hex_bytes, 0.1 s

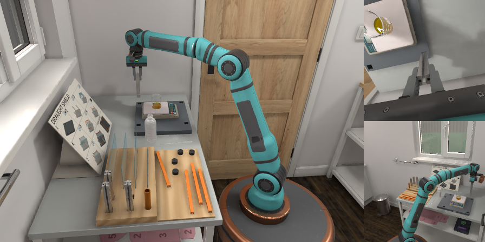R -233 580 1475, 0 100 0, -99 0 -11, 20. Base. Camera 1572, 1 50 87, 100 -2 0

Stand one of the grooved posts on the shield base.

7E27FE843800800800FFF800800800
